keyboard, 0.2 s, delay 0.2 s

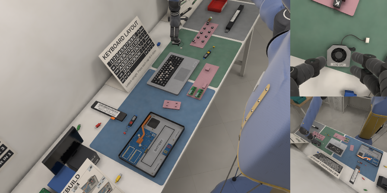R 51 1184 1513, -1 100 0, -26 0 -96, 49, tips 0 -36 177, 15 35 178, -15 35 178. Base. Camera 1239, -11 77 63, 99 14 0

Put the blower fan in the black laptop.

> a2 f11 s1 x1
